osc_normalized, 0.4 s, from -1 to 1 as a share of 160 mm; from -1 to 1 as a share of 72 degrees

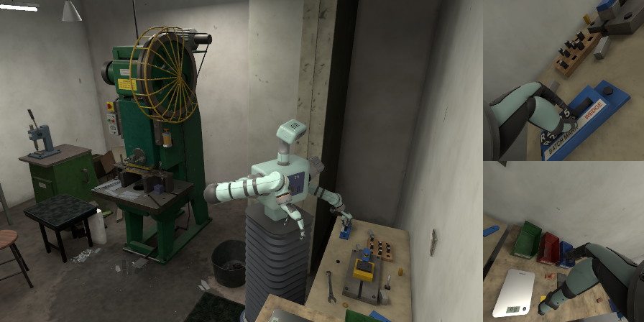R 430 -318 1374, 1 0 -100, 100 0 1, 81, tips 13 -10 103, 18 89 104, 3 90 105. L 93 508 910, 3 1 -100, -86 -50 -3, 12, tips 13 -21 105, 13 -53 105, 6 -38 53. Base. Camera 1184 -1066 2083, -78 51 -37, 55 83 0

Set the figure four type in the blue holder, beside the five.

[-0.002, -0.002, 0.000, 0.000, 0.000, 0.000, -1.00, 0.000, 0.000, 0.000, 0.000, 0.000, 0.000, 0.000, 0.000, 0.000, -0.001, 0.000, 0.043, 0.000, 0.000, 0.000, 0.70, -0.001, -0.007, -0.003, 0.000, -0.007, 0.000, 0.000, 0.005, 0.030, 0.000, 0.000, 0.000]
